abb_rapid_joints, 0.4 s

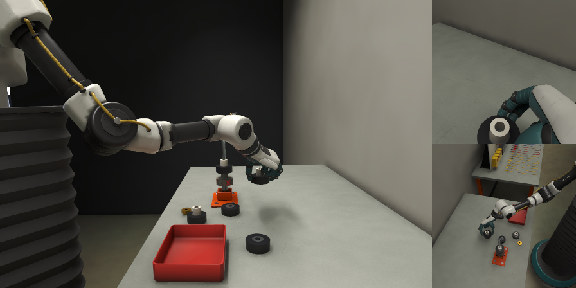R joints 20 23 70 25 -46 39, 586 -400 112, 31 40 -86, 79 -61 -1, 52, tips 15 13 124, 24 80 126, 6 80 125, -10 43 56, -22 42 51. Torso joints 462. Base. Camera -146 -886 344, 73 67 -14, 67 -74 -3
MoveAbsJ [20.3,22.7,70.1,24.7,-45.7,39.3], vmax, fine, tool0;
g_MoveTo 51.6;
Set_thumb [14.9,13.3,124.3];
Set_index [24.1,80.1,125.7];
Set_middle [6.0,79.8,125.0];
Set_ring [-10.0,43.0,56.0];
Set_little [-21.6,41.6,51.2];
Set_torso [462.2];
Set_base [0.0,0.0,0.0];

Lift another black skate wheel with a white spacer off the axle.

MoveAbsJ [26.5,19.6,47.4,31.0,-30.6,26.4], vmax, fine, tool0;
g_MoveTo 36.8;
Set_thumb [16.1,27.6,122.3];
Set_index [23.3,72.8,125.1];
Set_middle [6.0,72.9,123.7];
Set_ring [-10.1,43.3,55.7];
Set_little [-21.2,41.5,51.3];
Set_base [0.2,0.0,0.0];
